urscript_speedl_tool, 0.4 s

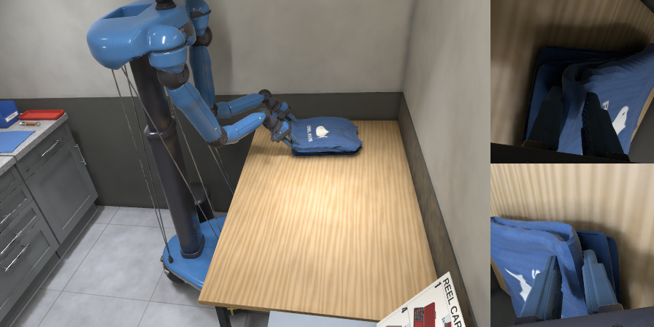R 137 1024 1613, 65 76 -5, -76 65 5, 25. L 153 1023 1829, 65 76 -5, 76 -65 -5, 24. Base. Camera 1096, -6 57 82, 99 11 0

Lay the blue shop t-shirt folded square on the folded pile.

speedl(in_tool([0.002, -0.008, -0.013, -0.10, 0.00, 0.00]), a=5) # right
rq_move(168) # right
speedl(in_tool([-0.001, 0.006, -0.012, 0.10, 0.00, 0.00]), a=5) # left
rq_move(168) # left
set_base([0.000, 0.000, 0.000])
